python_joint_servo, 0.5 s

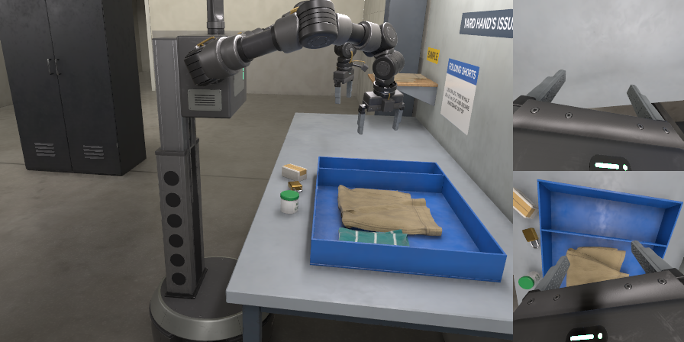R joints 112 24 -119 78 -62 33 -140, 619 -198 1043, -1 25 -97, 95 31 7, 110. L joints 122 33 -124 101 -73 18 -53, 542 309 1053, 4 8 -100, -44 -89 -9, 110. Torso joints 750. Base. Camera 399 -1531 1359, -12 93 -34, 99 13 0
right.servo_j([1.961, 0.416, -2.083, 1.360, -1.079, 0.573, -2.448])
right.gripper.move(0.110)
left.servo_j([2.123, 0.580, -2.162, 1.770, -1.279, 0.321, -0.931])
left.gripper.move(0.110)
torso.move(0.750)
base.move(0.000, 0.000, 0.000)

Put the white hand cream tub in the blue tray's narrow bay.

right.servo_j([2.005, 0.593, -2.048, 1.680, -1.133, 0.424, -2.259])
right.gripper.move(0.081)
left.servo_j([2.123, 0.581, -2.163, 1.769, -1.278, 0.322, -0.932])
